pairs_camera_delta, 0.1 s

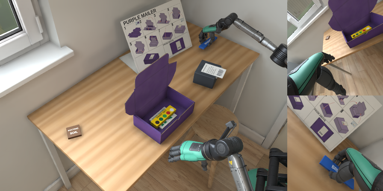R 374 -319 1633, -2 67 74, -81 -44 39, 29, tips 16 24 124, 21 68 125, 4 68 125, -12 63 121, -28 64 109. L 162 233 962, 0 68 73, 87 36 -34, 96, tips 15 12 123, 21 -106 124, 4 -106 125, -12 -106 121, -28 -104 102. Base. Camera 1014, 0 -68 -73

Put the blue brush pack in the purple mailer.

R: position x=+0 y=-30 z=-36 rotation rx=-0.1 ry=+0.0 rz=+0.0 grip=-15 thumb thumb_x=+1 thumb_y=+18 thumb_z=-5 index index_x=+0 index_y=-10 index_z=-3 middle middle_x=+0 middle_y=-5 middle_z=-2 ring ring_x=+0 ring_y=-2 ring_z=+0 little little_x=+0 little_y=+0 little_z=+0 | L: position x=+0 y=+0 z=+0 thumb thumb_x=+0 thumb_y=+0 thumb_z=+1 index index_x=+0 index_y=+0 index_z=+0 middle middle_x=+0 middle_y=+0 middle_z=+1 ring ring_x=+0 ring_y=+0 ring_z=+0 little little_x=+1 little_y=-1 little_z=-1 | base forward=+0 left=+0 turn_left=+0.0
